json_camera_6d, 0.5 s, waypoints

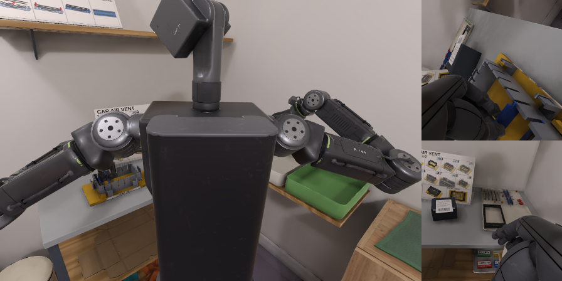R 227 -31 827, -53 83 19, -26 -38 89, 81, tips 13 -10 103, 18 89 104, 3 90 105, -11 90 102, -24 88 86. L -431 154 888, -21 79 58, -78 22 -59, 1, tips 13 -33 105, 20 -46 106, 5 -46 106, -8 -35 53, -18 -33 48. Base. Camera 578, 4 -92 -40
{"right": {"position": [0.227, -0.031, 0.827], "rotation": [-0.805, -0.422, -0.416, -0.263, -0.376, 0.889], "gripper": 0.081, "thumb": [0.013, -0.010, 0.103], "index": [0.018, 0.089, 0.104], "middle": [0.003, 0.090, 0.105], "ring": [-0.011, 0.090, 0.102], "little": [-0.024, 0.088, 0.086]}, "left": {"position": [-0.431, 0.154, 0.888], "rotation": [0.591, 0.575, -0.565, -0.778, 0.220, -0.589], "gripper": 0.001, "thumb": [0.013, -0.033, 0.105], "index": [0.020, -0.046, 0.106], "middle": [0.005, -0.046, 0.106], "ring": [-0.008, -0.035, 0.053], "little": [-0.018, -0.033, 0.048]}, "base": [0.000, 0.000, 0.000]}

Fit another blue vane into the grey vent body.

{"right": {"position": [0.227, -0.031, 0.828], "rotation": [-0.812, -0.412, -0.413, -0.262, -0.376, 0.889], "gripper": 0.081, "thumb": [0.013, -0.010, 0.103], "index": [0.018, 0.089, 0.104], "middle": [0.003, 0.089, 0.105], "ring": [-0.011, 0.090, 0.102], "little": [-0.024, 0.088, 0.086]}, "left": {"position": [-0.430, 0.164, 0.893], "rotation": [0.591, 0.576, -0.564, -0.778, 0.222, -0.588], "gripper": 0.000, "thumb": [0.013, -0.037, 0.104], "index": [0.019, -0.044, 0.104], "middle": [0.005, -0.043, 0.104], "ring": [-0.008, -0.035, 0.052], "little": [-0.018, -0.033, 0.048]}, "base": [0.000, 0.000, 0.000]}
